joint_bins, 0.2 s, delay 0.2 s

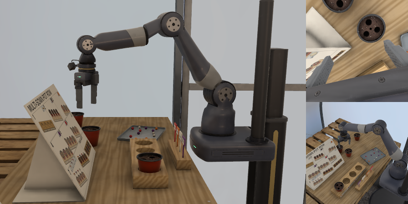R joints -11 44 54 0 81 35, 614 108 184, 1 0 -100, -41 -91 -1, 100. Torso joints 514. Base. Camera 501 1541 447, -10 -98 -18, -100 10 2

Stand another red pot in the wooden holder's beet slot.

134 144 104 128 136 120 233 128 128 128 128
